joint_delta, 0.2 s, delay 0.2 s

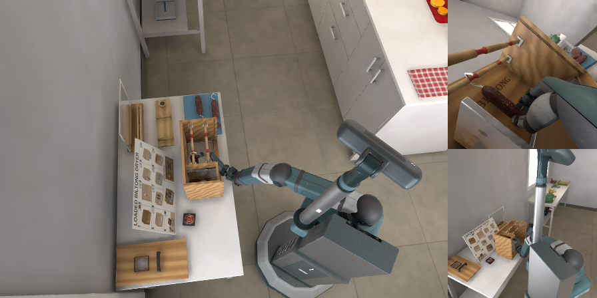R joints -92 95 61 -71 92, -2 743 878, -63 77 8, 77 63 3, 11, tips 15 33 124, 21 58 125, 4 59 125. Torso joints 736. Base. Camera -460 330 2426, 35 20 -92, 51 -86 1

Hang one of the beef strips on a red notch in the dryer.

R501511486503500489t501511497i500494498m500496499 B500500500
